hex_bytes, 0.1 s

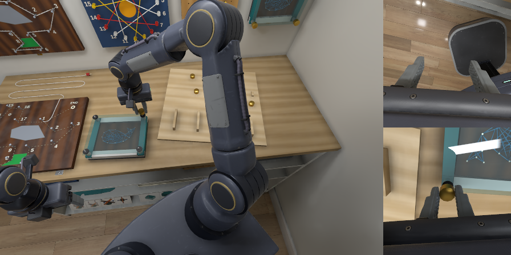R -201 596 449, -1 100 0, -98 -1 -22, 24. L -360 569 88, 0 100 0, 96 0 27, 72. Base. Head -36 58. Camera 690, 0 85 53, 100 0 0

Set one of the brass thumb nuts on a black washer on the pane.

800800800800800800DB580080080080080080057A800800800800800
